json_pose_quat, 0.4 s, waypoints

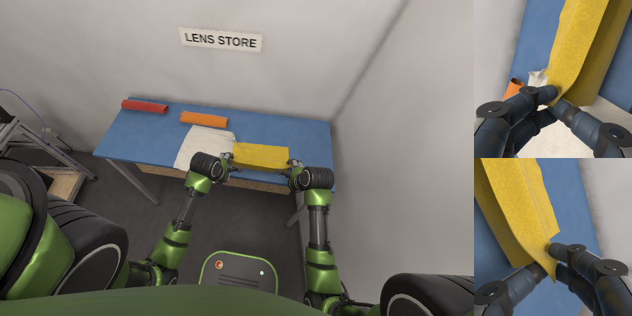R 533 -141 942, 82 11 -57, 58 -21 79, 0, tips 0 -5 146, 12 4 147, -12 4 148. L 518 115 944, 81 -12 -57, -58 -21 -79, 0, tips 0 4 145, 12 -4 147, -12 0 146. Base. Camera 100 11 1670, 51 9 -86, 17 -99 0
{"right": {"position": [0.533, -0.141, 0.942], "rotation": [0.252, 0.672, 0.575, 0.392], "gripper": 0.000, "thumb": [0.000, -0.005, 0.146], "index": [0.012, 0.004, 0.147], "middle": [-0.012, 0.004, 0.148]}, "left": {"position": [0.518, 0.115, 0.944], "rotation": [0.249, -0.670, 0.579, -0.392], "gripper": 0.000, "thumb": [0.000, 0.004, 0.145], "index": [0.012, -0.004, 0.147], "middle": [-0.012, 0.000, 0.146]}, "base": [0.000, 0.000, 0.000]}

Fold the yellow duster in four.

{"right": {"position": [0.540, -0.140, 0.945], "rotation": [0.241, 0.684, 0.571, 0.385], "thumb": [0.000, 0.014, 0.136], "index": [0.012, -0.012, 0.140], "middle": [-0.012, -0.012, 0.140]}, "left": {"position": [0.525, 0.116, 0.947], "rotation": [0.241, -0.682, 0.575, -0.384], "thumb": [0.000, -0.013, 0.136], "index": [0.012, 0.010, 0.140], "middle": [-0.012, 0.011, 0.140]}}
